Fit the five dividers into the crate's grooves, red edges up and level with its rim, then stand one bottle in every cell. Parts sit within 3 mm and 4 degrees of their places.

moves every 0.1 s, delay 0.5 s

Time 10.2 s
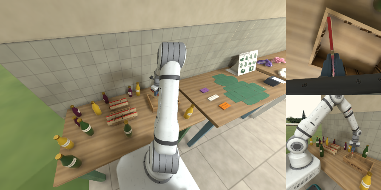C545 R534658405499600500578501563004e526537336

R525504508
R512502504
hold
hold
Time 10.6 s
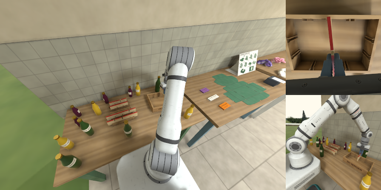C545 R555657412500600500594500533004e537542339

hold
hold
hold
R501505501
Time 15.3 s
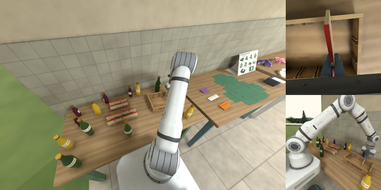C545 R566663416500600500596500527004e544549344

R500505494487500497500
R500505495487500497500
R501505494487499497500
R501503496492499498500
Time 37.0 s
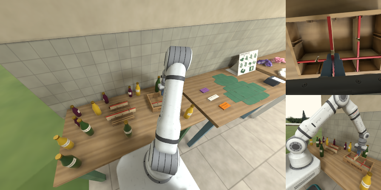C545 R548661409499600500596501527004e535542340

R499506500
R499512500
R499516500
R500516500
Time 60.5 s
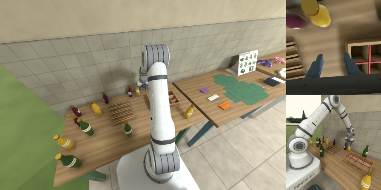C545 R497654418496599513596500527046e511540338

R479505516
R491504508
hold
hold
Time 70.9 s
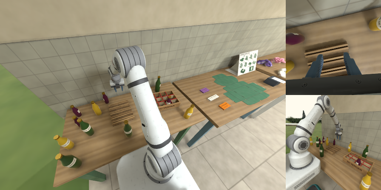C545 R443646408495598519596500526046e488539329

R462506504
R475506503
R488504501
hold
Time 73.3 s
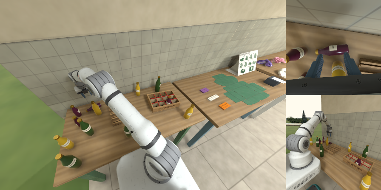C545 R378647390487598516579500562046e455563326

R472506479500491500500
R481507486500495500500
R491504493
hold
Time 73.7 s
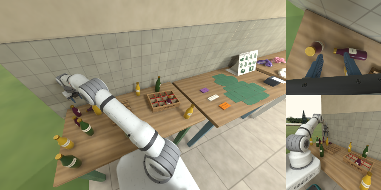C545 R363647380484598513562500579046e447570322

hold
hold
R500500500
R500501500
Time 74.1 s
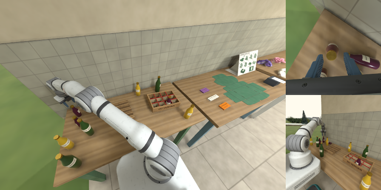C545 R351650370483598510549499587046e441579319

R500505499
R499510499
R499517499
R500522499
R501520500
R500515500
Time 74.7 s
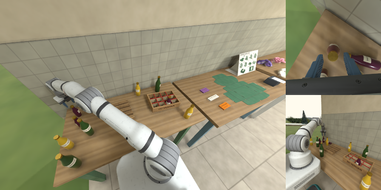C545 R350650370483598510549500587046e440580318

R500507500
hold
hold
R500500500500500500460
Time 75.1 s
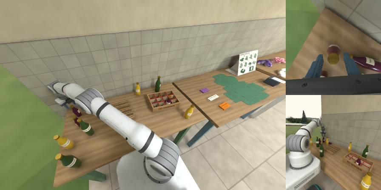C545 R350657370483598510549500587046e440582319

R500500500500500500460
R500500500500500500460
R500499500500500500466
hold
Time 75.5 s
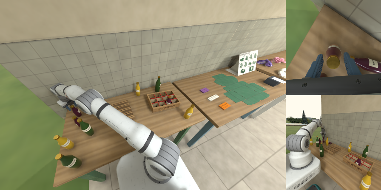C545 R350661370483598510549500587046e439583319

hold
hold
hold
R501493499
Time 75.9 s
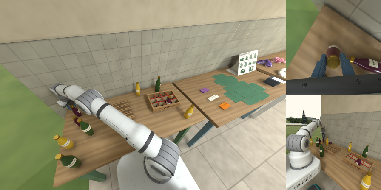C545 R350661370483598510549500587030e439583319

R504487497
R515480492
R529478486
R542478482
R549480481
R553483483
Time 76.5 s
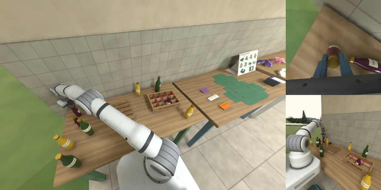C545 R350660370483598510549500587024e439583319

R555485487
R557487491
R557488494
R557489498
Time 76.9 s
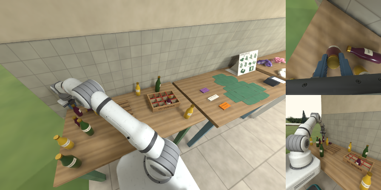C545 R361653365482598510549500587024e447564315

R557490501
R557492504
R557493506500499500500
R556493509500498500500
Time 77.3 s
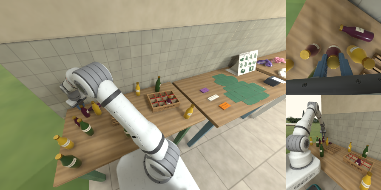C545 R383647359482598510549500587024e462544310

R556494511500498500500
R556495512500497499500
R555495512500496499500
R555495513500496499500
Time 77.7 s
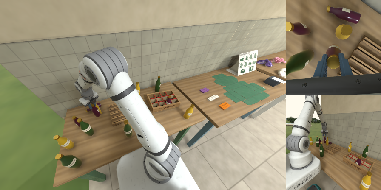C545 R406643360482598510549500587024e476532307

R555496514500496500500
R555497515500496500500
R555497515500496499500
R555497515500497499500
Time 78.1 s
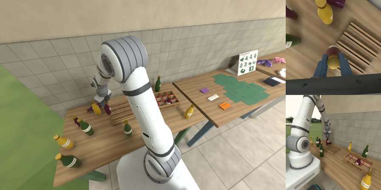C545 R430641364482598510546500589024e490526306

R555497515500497500500
R555497516500496500500
R555497515500496499500
R555498515500496499500
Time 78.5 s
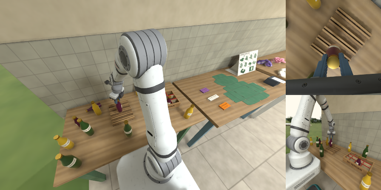C545 R452640370481598509541500591024e501522305

R555498515500496500500
R556499515500496500500
R556499514500496499500
R555499513500496499500
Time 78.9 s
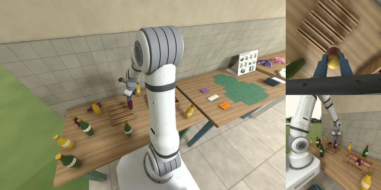C545 R475639376481598508536500593024e510521306

R555498513500497500500
R556500513500498500500
R556500513500498499500
R555501512
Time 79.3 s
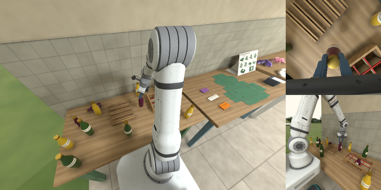C545 R498638382480598506530500595024e518521308

R551502511
R540504508
R527505506
R513503503
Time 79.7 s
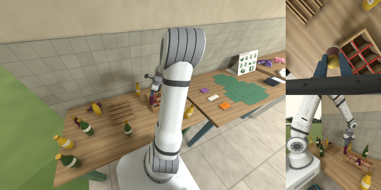C545 R521638387480598505526500597024e526523312

hold
hold
hold
hold
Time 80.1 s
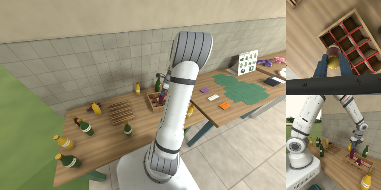C545 R541639392481598505525500597024e534526317

R500505500
R500511500
R500516500
R500518500
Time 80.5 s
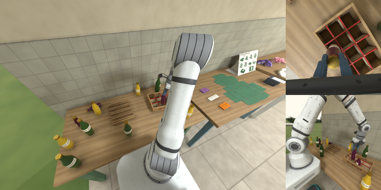C545 R545640393481598505525500597024e536527319

R500523499
R500527499
R500527500
R500522500
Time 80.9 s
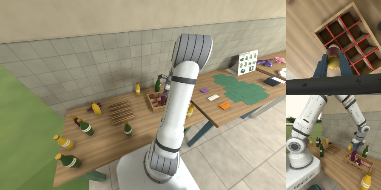C545 R545644393481598505525500597024e536528320

R500514499
R500506499
hold
hold
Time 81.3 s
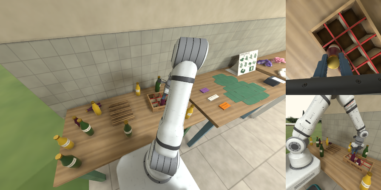C545 R545654393481598505525500597024e537531325

R500500500500500500522
hold
hold
hold
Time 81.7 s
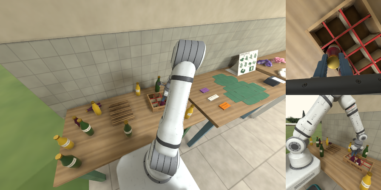C545 R545659393481598505525500597024e538534329

hold
hold
hold
hold
R500491500
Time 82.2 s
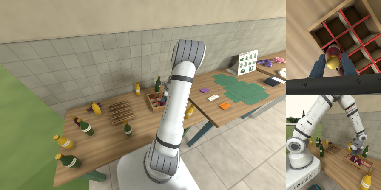C545 R545659393481598505525500597040e539534329

R499481500
R492474498
R483473495
R468477491
R455482488500501500500
R447489486
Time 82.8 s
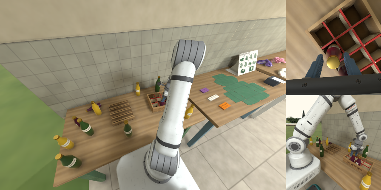C545 R545658393481598505525500597046e538533328

R445494486500502500500
R446497485500503500500
R446499485500503499500
R446500485499502499500
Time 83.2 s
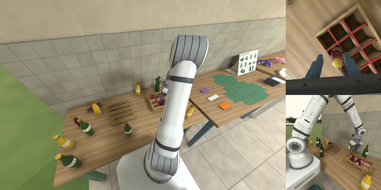C545 R540649391481598505525500597046e533528321

R446501485499502498500
R446500486499503498500
R446500485499503498500
R446501485499503498500
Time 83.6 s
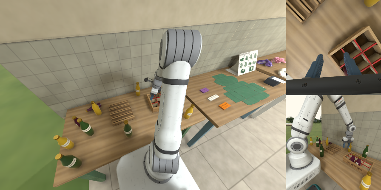C545 R516645385482598506528499596046e524524314

R447502485499503498500
R446501485499503498500
R446501485498503497500
R446501485498503497500
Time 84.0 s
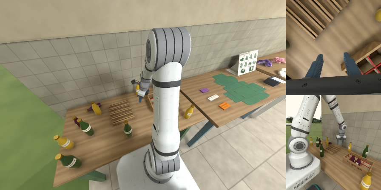C545 R493645379485599506532499595046e514522310

R447502485498503497500
R447501485499502498500
R446501485499502498500
R446501485499503498500
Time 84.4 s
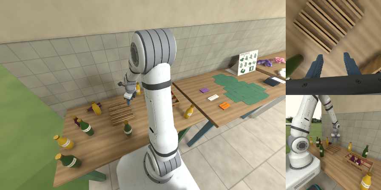C545 R471646372489599505536499593046e505523309

R446501485498503498500
R446501485498503498500
R446502485499503499500
R446502485499503499500
